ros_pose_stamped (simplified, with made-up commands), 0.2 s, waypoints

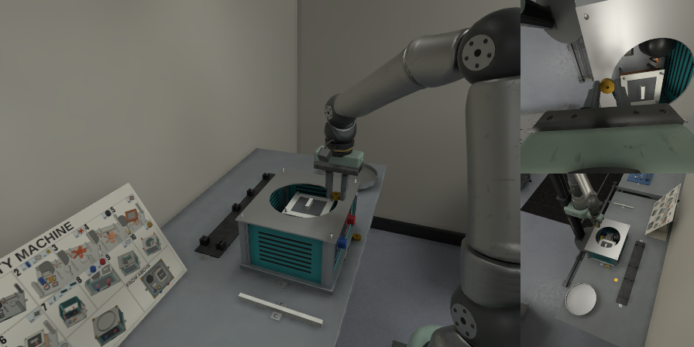R 356 -285 231, 0 0 -100, 100 -5 0, 25. Base. Camera 186 468 671, 41 -80 -44, -90 -44 -5
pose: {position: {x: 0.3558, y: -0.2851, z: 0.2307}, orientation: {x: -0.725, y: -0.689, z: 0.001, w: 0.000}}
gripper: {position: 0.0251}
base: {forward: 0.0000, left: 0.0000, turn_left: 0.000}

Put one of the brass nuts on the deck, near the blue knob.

pose: {position: {x: 0.3394, y: -0.1857, z: 0.2271}, orientation: {x: -0.723, y: -0.691, z: -0.001, w: 0.002}}
gripper: {position: 0.0000}
base: {forward: 0.0000, left: -0.0006, turn_left: 0.000}
